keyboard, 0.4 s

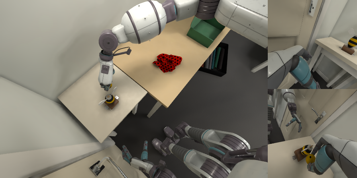R -135 655 285, -14 99 2, -18 -1 -98, 19, tips 21 30 153, 23 84 155, 9 55 79. L 27 870 -50, -15 64 75, 97 -4 22, 119, tips 21 14 152, 30 -130 154, 6 -130 154. Base. Camera 1611, 2 93 36, 100 -2 0

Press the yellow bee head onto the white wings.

R> a9 r11 s17 q17 x15
